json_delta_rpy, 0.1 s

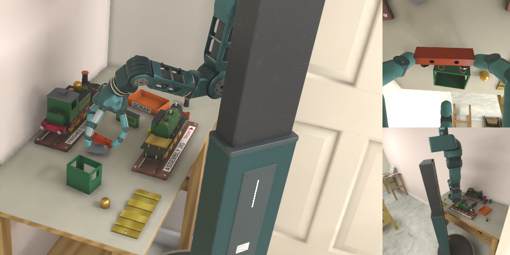R 110 368 118, -10 34 -94, -99 -15 6, 92, tips 0 -54 153, 42 24 153, -52 30 153. Base. Camera -1131 908 1013, 70 -48 -52, -50 -86 12

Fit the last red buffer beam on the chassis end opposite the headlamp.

{"arm": {"position": {"x": -9.9, "y": -20.5, "z": 0.2}, "rotation": {"roll": 0.2, "pitch": 0.8, "yaw": 1.5}, "grip": 0.52}}
